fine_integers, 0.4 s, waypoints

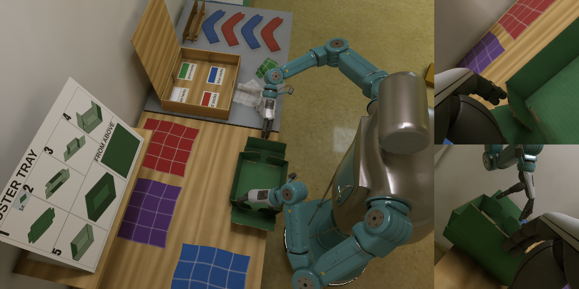R 463 -172 108, -1 31 -95, -3 95 31, 69, tips 15 5 125, 21 89 125, 4 89 125. L 440 162 91, 0 0 -100, -100 -7 0, 96, tips 15 12 123, 21 -105 125, 4 -106 125. Base. Camera 467 628 1256, 13 -50 -85, -97 -25 0
46292,-17184,10807,535,-30980,-4922,6918,1502,485,12459,2104,8911,12545,397,8895,12536,44048,16181,9071,22918,-21467,-38,9600,1536,1193,12312,2083,-10462,12458,395,-10646,12508,0,0,0

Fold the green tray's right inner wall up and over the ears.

46292,-17189,10804,535,-30981,-4922,6913,1508,477,12457,2100,8884,12539,402,8867,12539,44051,16181,8571,22953,-21450,-26,9600,1571,1190,12288,2064,-10619,12392,405,-10635,12489,4,0,-1
